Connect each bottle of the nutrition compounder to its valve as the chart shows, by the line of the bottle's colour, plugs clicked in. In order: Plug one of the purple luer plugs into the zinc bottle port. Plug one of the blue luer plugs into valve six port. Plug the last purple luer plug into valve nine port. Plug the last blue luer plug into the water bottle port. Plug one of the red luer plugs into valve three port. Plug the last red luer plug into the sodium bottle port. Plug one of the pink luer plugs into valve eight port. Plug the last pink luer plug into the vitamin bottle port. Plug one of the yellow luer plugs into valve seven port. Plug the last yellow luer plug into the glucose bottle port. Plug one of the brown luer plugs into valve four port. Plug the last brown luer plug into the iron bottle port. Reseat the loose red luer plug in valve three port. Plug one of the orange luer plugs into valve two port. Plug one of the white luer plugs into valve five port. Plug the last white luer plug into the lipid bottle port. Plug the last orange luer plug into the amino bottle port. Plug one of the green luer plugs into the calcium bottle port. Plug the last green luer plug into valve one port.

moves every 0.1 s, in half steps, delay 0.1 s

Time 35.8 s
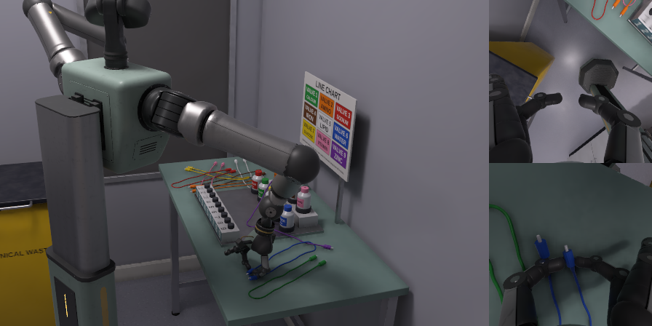C522 R511745621476597497438487577011t500483629i523602629m500512631r477602629e537629565 L385667761500600501573500432023t500521629i523400631m500481631r477400631e325560731

R496500499t500501499m500498499
R496492499t500508496i500497503m500487493r500497503
R498480498t500514491i500494505m500478485r500494505
R500462498t500517489i500494505m500475481
R500456498t500514491i500494505m500480486r500494505
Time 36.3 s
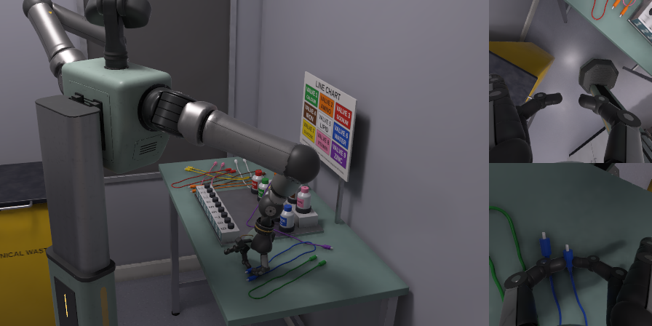C522 R511743621476597497438487577007t500485629i523600631m500510630r477600631e537628564 L385667761500600501573500432023t500521629i523400631m500481631r477400631e325560731

R498474498t500510494i500494505m500485490r500494505
Rt500508495i500493505m500487492r500493505
Ri500493505r500493505
hold
Ri500496502r500496503
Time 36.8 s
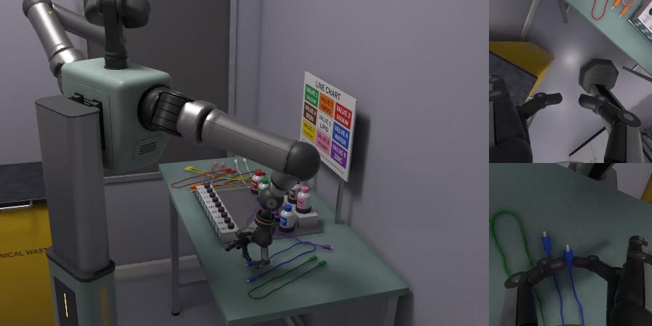C522 R511737621476597497438487577007t500485629i523590639m500509631r477590639e537625562 L385667761500600501573500432023t500521629i523400631m500481631r477400631e325560731

R503492504502500500500
R518468521508498490500i500498501r500499500
R530448545515492479500i500496502r500501499
R524448577525488467500i500495503
R511458600532486460500i500496502r500497501
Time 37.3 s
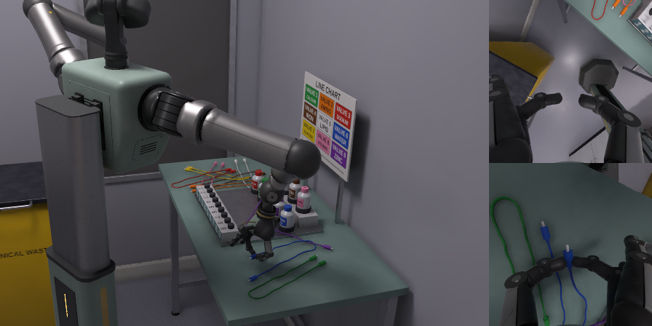C522 R516730628486599504433487573007t500485629i523585642m500509631r477587641e537623561 L385667761500600501573500432023t500521629i523400631m500481631r477400631e325560731

R497464612535484457500t500509495i500497501m500486491r500496502
R483470615537484459500r500495503e512520543
R471474615540486461500t500511493i500498501m500483489r500495502e509528549
R466478605536488463500t500513492i500497501m500481487
R469486577528490473500t500514491m500479485
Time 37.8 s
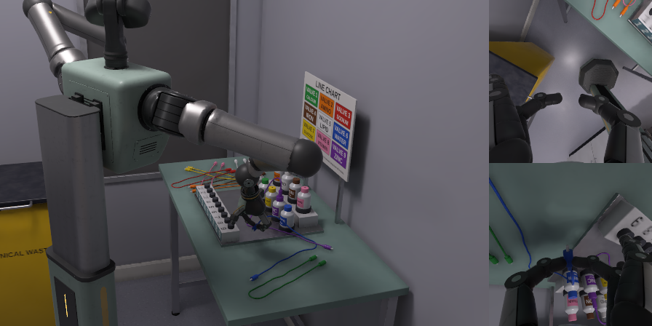C522 R513721660520590538420493560006t500485629i523580644m500509631r477581644e539629573 L385667761500600501573500432023t500521629i523400631m500481631r477400631e325560731

R471490556521494482500t500516490m500476482r500497501e492542510
R473492545520494484500t500517489m500474480e486542498
R475492543518494485500t500517488e489538506
R477492541518494487500
R477494541516496489500m500474479
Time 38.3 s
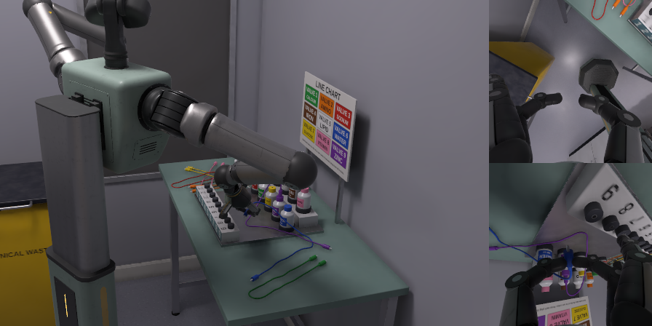C522 R506718675532577555416496554006t500486629i523578645m500509631r477578645e537640577 L385667761500600501573500432023t500521629i523400631m500481631r477400631e325560731

R478494536516496489500
R478496534516494487500e488544559
R480496534516496487500e479556554
R476496535518496487500e469566552
R462498547524494484500e446590550
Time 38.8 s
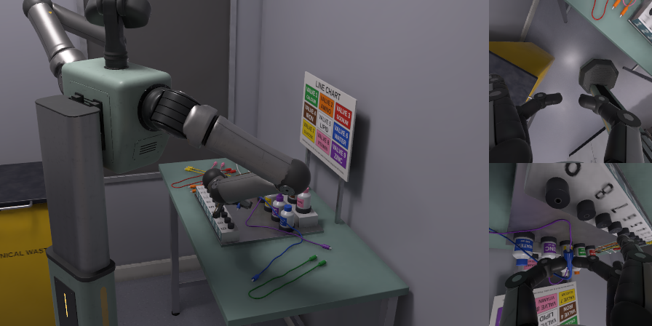C522 R500717686537565566414497550006t500486629i523578645m500509631r477578645e533652590 L385667761500600501573500432023t500521629i523400631m500481631r477400631e325560731

R448500560533492478500e420612540
R443504559533492478500e410606522
R448516550527494483500e416586507
R461522533520496488500e435558499
R478516514e463530498
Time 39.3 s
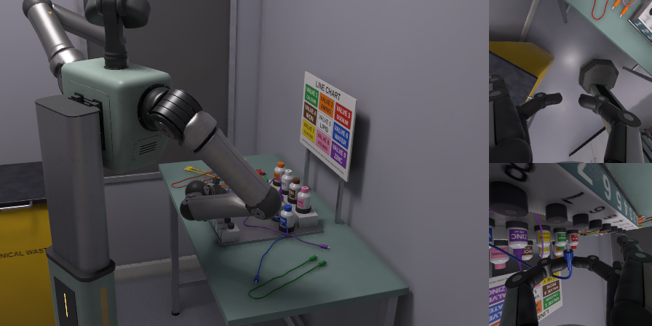C522 R489718700541543581411499545006t500486629i523578645m500509631r477578645e516673596 L385667761500600501573500432023t500521629i523400631m500481631r477400631e325560731

R494504501t500516489m500475480
Rt500513492i500498501m500480485r500498501
Rt500509494i500496502m500485490r500496502
Rt500508495i500498501m500487491r500498501
hold
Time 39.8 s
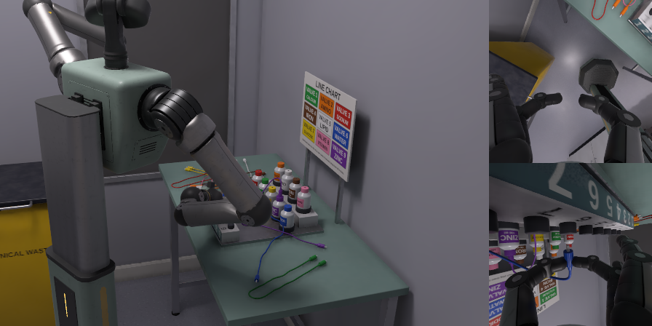C522 R486720702541538583410500544006t500486629i523576646m500509631r477576646e511677595 L385667761500600501573500432023t500521629i523400631m500481631r477400631e325560731

Ri500502499r500501499
hold
R500504498506500497500e487508494
R498510500515500493500e473520484
R496512501515500491500e471522483
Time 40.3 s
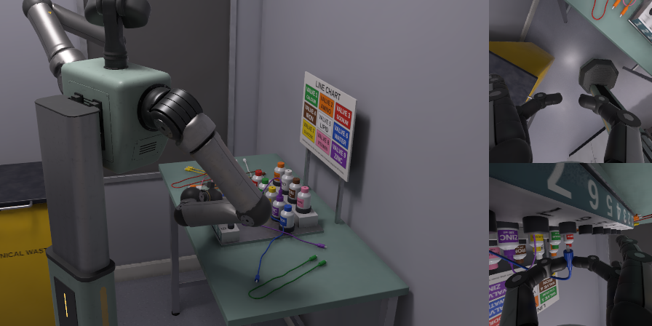C522 R486720702541536584410500544006t500486629i523577645m500509631r477576645e510677595 L385667761500600501573500432023t500521629i523400631m500481631r477400631e325560731

R498512498509500494500e478516488
R500512498m500486491r500501500e484510489
R500512498e488506488
R499508496e492504491
R497506492
